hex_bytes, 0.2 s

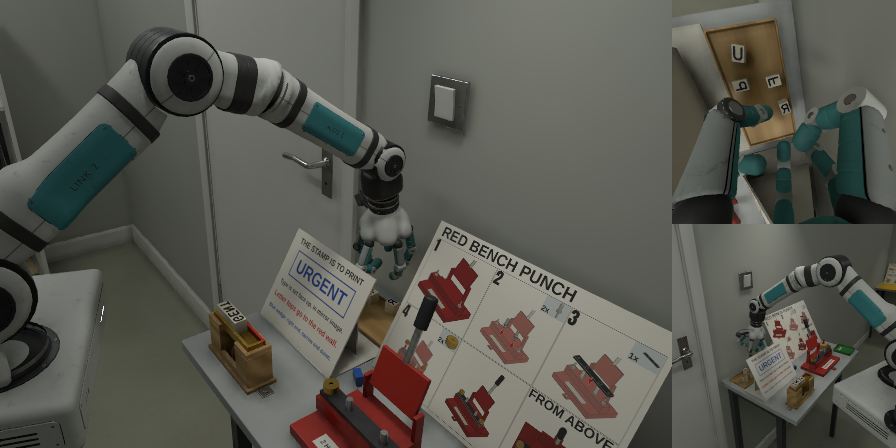R 116 566 962, 12 98 14, 88 -4 -48, 34, tips 0 -35 147, 25 -8 108, 12 16 147, -12 16 147, -26 -9 108. Base. Camera 687, 1 44 90, 100 -2 0

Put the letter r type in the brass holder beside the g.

7A883099D73299898CC8F800800800800800800800800800800800800800800800800800800
